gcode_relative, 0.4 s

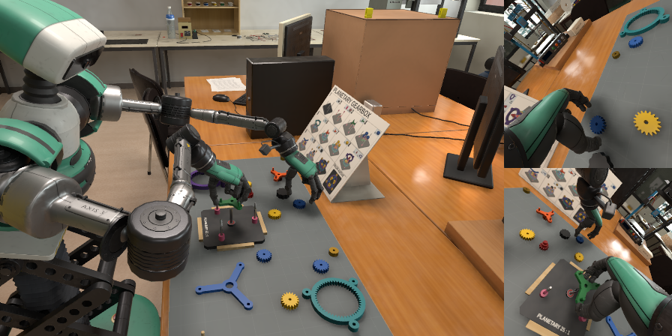R 483 -2 841, 2 1 -100, 100 5 2, 48, tips 15 12 124, 24 75 125, 6 75 125, -10 42 56, -22 42 51. L 714 73 783, 0 0 -100, -77 64 0, 60, tips 15 -9 124, 24 -85 125, 6 -85 126, -10 -41 66, -22 -39 60. Base. Camera 401 -784 1377, 16 86 -49, 98 -17 2

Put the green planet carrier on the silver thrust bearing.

T1 G91 G1 X-4.8 Y1.0 Z-11.3 A0.0 B-0.1 C-0.5 S32.9
T2 G91 G1 X0.0 Y0.0 Z0.0 A0.0 B0.0 C0.0 S60.7
